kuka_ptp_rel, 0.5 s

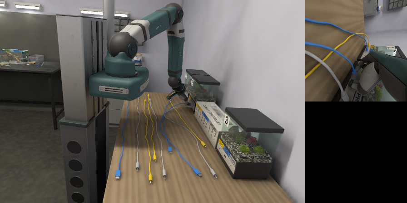R joints -57 58 114 -43 -58, 379 453 34, 66 7 -75, -17 98 -5, 4, tips 19 32 108, 19 58 109, 7 45 63. Torso joints 721. Base. Camera 277 -789 491, -10 93 -35, 99 14 8

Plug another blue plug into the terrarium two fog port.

PTP_REL {A1 0.38, A2 -1.44, A3 -2.52, A4 10.21, A5 -3.44}
GRIP(0.0)
SET_base({forward -0.1, left 0.0, turn_left 0.05})
